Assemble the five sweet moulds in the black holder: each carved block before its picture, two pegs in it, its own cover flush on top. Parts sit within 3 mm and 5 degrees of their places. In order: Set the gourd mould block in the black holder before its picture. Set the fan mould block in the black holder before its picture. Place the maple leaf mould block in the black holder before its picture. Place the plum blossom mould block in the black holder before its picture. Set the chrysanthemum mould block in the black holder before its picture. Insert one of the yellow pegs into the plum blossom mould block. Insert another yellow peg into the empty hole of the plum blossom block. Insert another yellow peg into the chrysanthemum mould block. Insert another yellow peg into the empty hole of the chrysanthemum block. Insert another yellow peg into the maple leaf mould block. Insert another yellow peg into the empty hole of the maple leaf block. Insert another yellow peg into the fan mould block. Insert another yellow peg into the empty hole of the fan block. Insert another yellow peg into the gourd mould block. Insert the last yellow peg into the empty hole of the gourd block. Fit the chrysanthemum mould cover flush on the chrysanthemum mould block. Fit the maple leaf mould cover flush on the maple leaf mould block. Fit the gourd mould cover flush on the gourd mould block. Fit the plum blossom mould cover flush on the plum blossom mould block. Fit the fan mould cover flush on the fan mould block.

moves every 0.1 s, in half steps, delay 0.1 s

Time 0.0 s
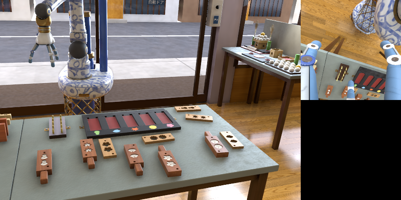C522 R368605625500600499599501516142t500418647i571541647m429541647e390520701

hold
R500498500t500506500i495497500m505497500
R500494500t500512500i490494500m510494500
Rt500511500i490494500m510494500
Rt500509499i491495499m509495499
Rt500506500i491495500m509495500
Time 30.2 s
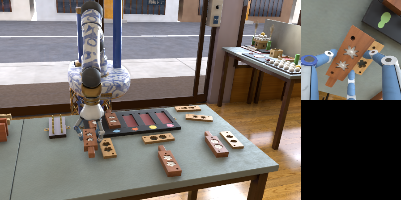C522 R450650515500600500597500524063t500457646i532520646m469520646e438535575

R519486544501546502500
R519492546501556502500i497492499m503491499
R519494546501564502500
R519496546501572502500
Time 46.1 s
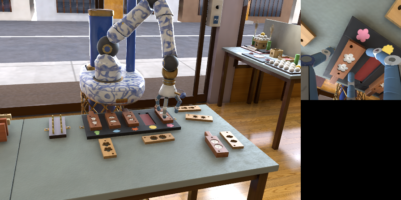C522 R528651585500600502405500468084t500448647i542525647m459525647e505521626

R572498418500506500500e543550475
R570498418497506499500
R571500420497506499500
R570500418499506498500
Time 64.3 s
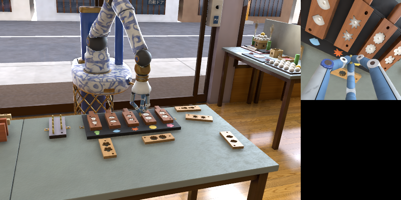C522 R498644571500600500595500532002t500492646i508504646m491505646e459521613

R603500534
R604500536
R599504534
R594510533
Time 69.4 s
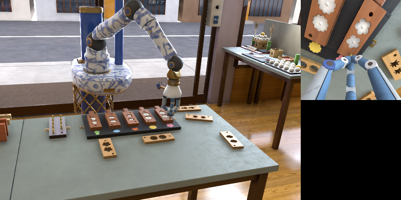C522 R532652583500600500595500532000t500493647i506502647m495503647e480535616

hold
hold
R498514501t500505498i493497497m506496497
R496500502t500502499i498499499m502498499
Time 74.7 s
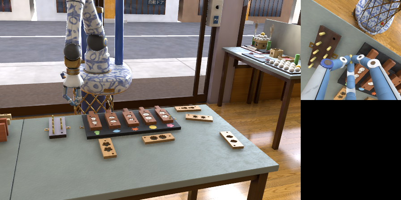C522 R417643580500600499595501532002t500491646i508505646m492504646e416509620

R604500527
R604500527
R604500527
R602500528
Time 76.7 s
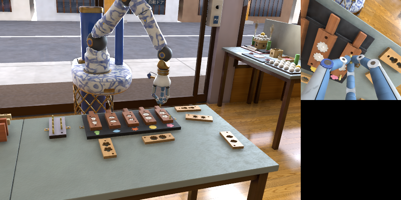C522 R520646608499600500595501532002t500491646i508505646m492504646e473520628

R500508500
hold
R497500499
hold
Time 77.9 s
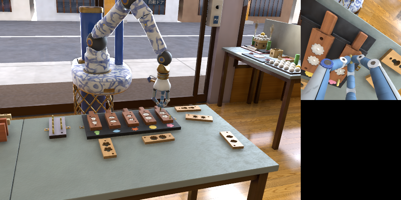C522 R520651608500600502595499532002t500492645i508505646m492505646e475523625

R500510500
R500508500
hold
hold
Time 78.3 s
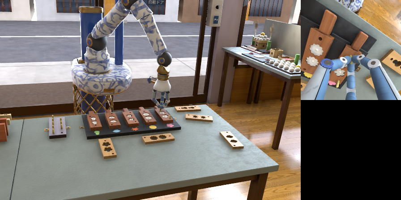C522 R520652608500600502595499532002t500492645i508505646m492505645e476524625

R499502498t500506497i491495495m509496495
R499500498t500499500i499500500m501500500
Ri501500500m499500500
Rt500499500i501501500m499500500
Rt500499500m499500500
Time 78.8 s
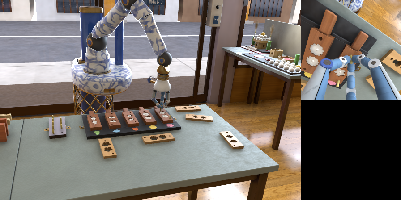C522 R520652608500600502595499532005t500490645i510506646m491506646e475524625

R500498500
R500490500497500499500i500500499m499500499
R499482503496500500500
R499478503496500500500
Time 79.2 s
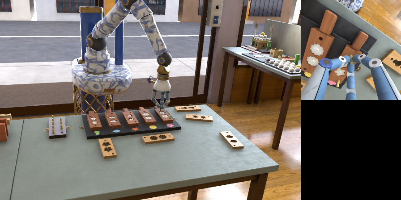C522 R520652608500600502595499532007t500489645i511507646m490506646e475523625

R499480503
R498488501t500499501i501500501m499501501
R498496501t500497501
Ri502501501m499501501
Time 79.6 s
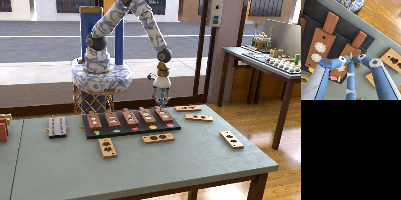C522 R520648608501600500595500532008t500489645i511506646m489506645e474521628

hold
Rt500502500i498499500m501499500
R500498500t500504500i496498500m503498500
Rt500504500
Rt500504500i496498500m504498500
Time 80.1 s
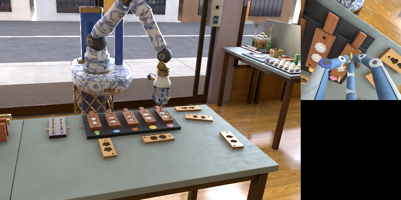C522 R520648608500600500595500532008t500488646i511506647m489506646e474520628

R500500500t500504500i496497500m504498500
R500502500t500504500i496497500m504498500
R500504500t500504500i496497500m504498500
R500512500t500504498i494497497m505497497
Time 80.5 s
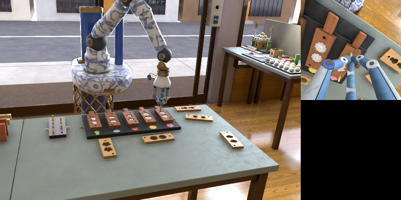C522 R520648608500600500595500532000t500492647i507504647m493504647e474521628

R500518500t500505497i493496496m506496496
R500522500t500505497m506496497
R498526501t500507497i492496496m508495496
R497530499
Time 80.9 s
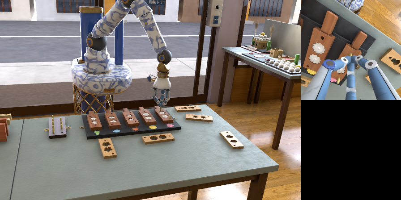C522 R520650608501600500595499532000t500493647i506503647m494503646e475522627

R497532499
R498528501i491496495
hold
hold
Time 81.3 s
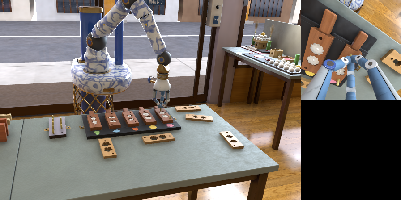C522 R521652608501600499595499532000t500494647i506502647m495503645e476523627

R498514501t500503499i495498498m504498499
R496500500t500501500i500500501m500500501
R492488497t500499500i501501500m499500500
R483480493t500498500i502501500m499501500
R458476479t500496499i504502499m497502499e471476501
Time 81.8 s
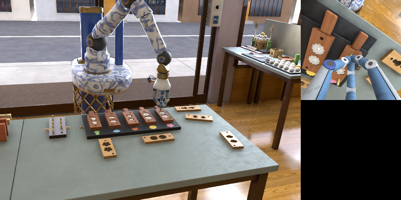C522 R520651608501600500595500532000t500493647i507503647m494504646e475522627

R427480464t500493499i506504499m493504500
R408488453t500494500i505504500m494503501
R399496449
R396500448
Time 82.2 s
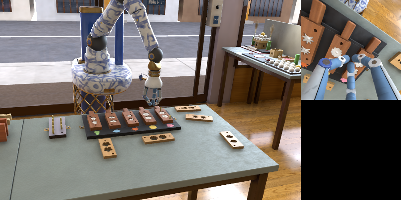C522 R507647601501600500595499532010t500487646i512506646m489507646e466517625

R396500448
R396500448501500502500
R396500448
R396500448
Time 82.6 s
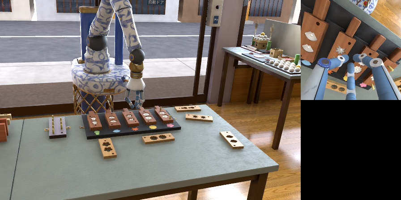C522 R485647590501600500595499532013t500485647i513507647m487507647e454514619

R396500448
R396500448
R396500448
R398500447
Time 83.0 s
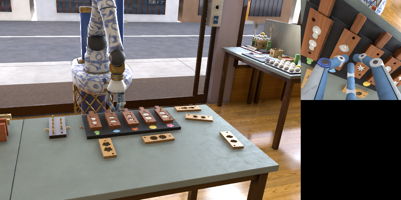C522 R463647578500600500595500532013t500485647i513507647m487507647e441514614

R399500449
R398500447
R396498448
R396500448
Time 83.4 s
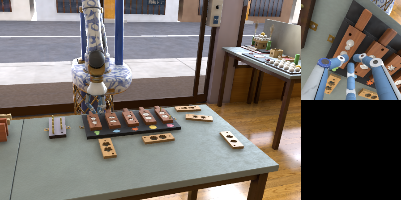C522 R444647569500600500595500532013t500485647i513507647m487507647e428516610

R398500447
R398504447500500500500
R402510450
R420526458
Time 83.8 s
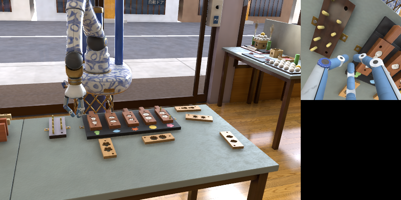C522 R420647556500600500595500532013t500485647i513507647m487507647e415520606

R441540470
R468542483
R488534495e502520481
R500520500
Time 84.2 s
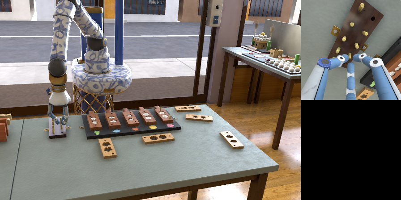C522 R407654549500600501595499532013t500485647i513507647m487507647e407528600

R501510502
hold
R500500500
hold
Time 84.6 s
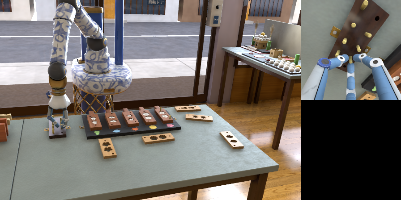C522 R406657549500600500595500532013t500485647i513507647m487507647e408529599

hold
R502500499t500503500i497499500m503499500
Rt500506500i495498500m504497500
R502500499m505497500
Rt500506500i495497500m505497500
Rt500502499i498499499m502499499
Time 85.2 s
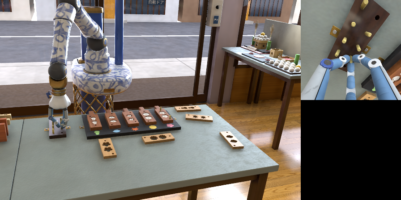C522 R407657549500600500595500532006t500490647i510506647m490506647e408529598

R500498500t500507496i491495495m509495495
R500488500t500512492i484491489m516491489
R503472501t500515491i481489486m519489486
R517448507
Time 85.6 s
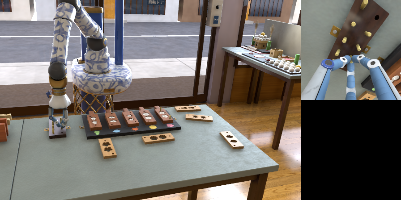C522 R407656549500600500595500532003t500491646i509505647m491505647e408529599

R537432510
R570444518
R595466523
R609486527
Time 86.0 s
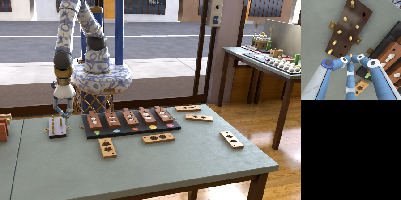C522 R415645551500600499595500532002t500492646i508505646m492504646e413521605

R611494528
R613500527
R613500527
R613500527
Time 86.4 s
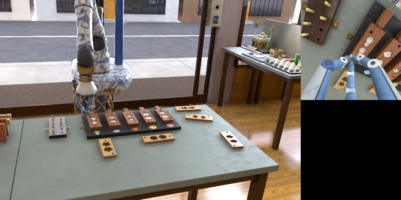C522 R438643557500600500595500532002t500492646i508505646m492504646e425517608

R611500528
R611500528500500500500
R611500528m519491487
R613500527
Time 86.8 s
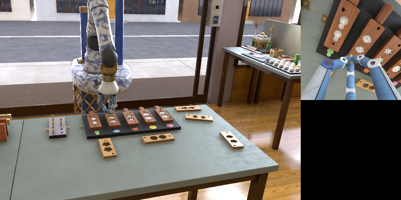C522 R462643563500600500595500532002t500492646i508505646m492504646e438517609

R613500527
R613500527
R611502528
R606508526e564522510
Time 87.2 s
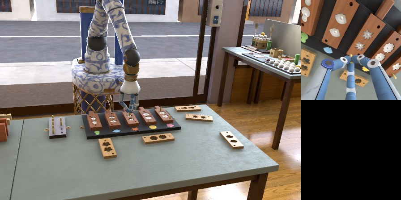C522 R486643569499600500595501532002t500492646i508505646m492504646e450519610

R595516523e560526507
R562522515e540522499
R528524506
R505518502
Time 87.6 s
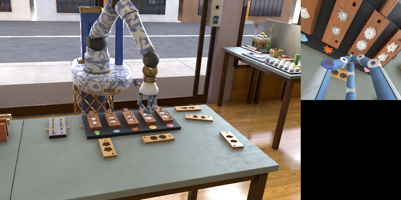C522 R505646574499600500595501532002t500492646i508505646m492504646e462524611

R500510500
hold
hold
hold
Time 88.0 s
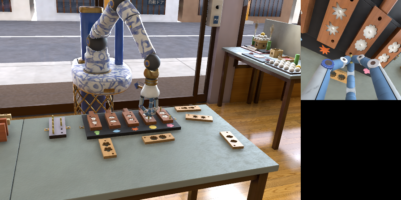C522 R505649574500600500595500532002t500492646i508505646m492504646e463526610

R499506498501500497500
R496510497503500494500
R496512497
R497508499501500497500
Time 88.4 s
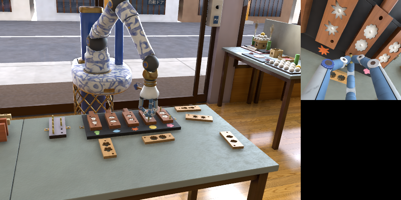C522 R505650573503600501595497532002t500492646i508505646m492504646e462526609

R500508500
R500508500
R499510498
R500512500
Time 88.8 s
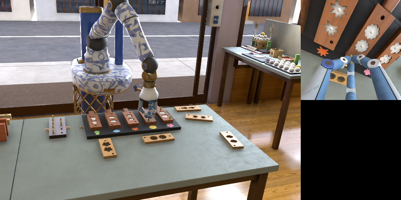C522 R505651573503600502595496532002t500492646i508505646m492504646e462527608

R500510500
hold
hold
hold
R500502500t500506497i490495495m510496495
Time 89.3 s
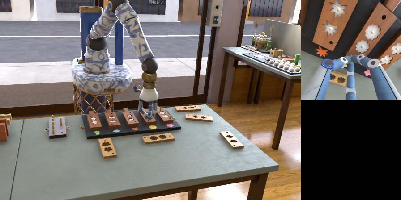C522 R505652573503600501595496532002t500492646i509505646m492504646e462528607

R500500500t500500499i499500500m501500500
Rt500499500i501500500m499500500
Rt500499500i501501500m499500500
Rt500498500i501501499m499501499
Ri502501499m498501499
R500492500497500504500t500498499
R500482500497500506500t500499500
